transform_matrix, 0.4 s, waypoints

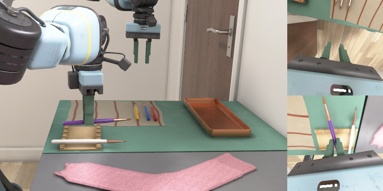R 350 -207 50, 1 1 -100, 22 -98 0, 10. L 511 188 128, 0 0 -100, -100 1 0, 26. Base. Camera 385 -1066 339, 11 96 -26, 99 -10 4
right matrix: 0.976 0.217 0.006 0.350 0.217 -0.976 0.006 -0.207 0.008 -0.005 -1.000 0.050; gripper: 0.010
left matrix: -0.011 -1.000 -0.004 0.511 -1.000 0.011 0.000 0.188 0.000 0.004 -1.000 0.128; gripper: 0.026
base: 0.000 0.000 0.000

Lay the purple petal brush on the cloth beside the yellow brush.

right matrix: 0.725 0.688 0.008 0.402 0.688 -0.725 0.003 -0.118 0.008 0.003 -1.000 0.054; gripper: 0.007
left matrix: -0.011 -1.000 -0.004 0.511 -1.000 0.011 -0.001 0.189 0.001 0.004 -1.000 0.128
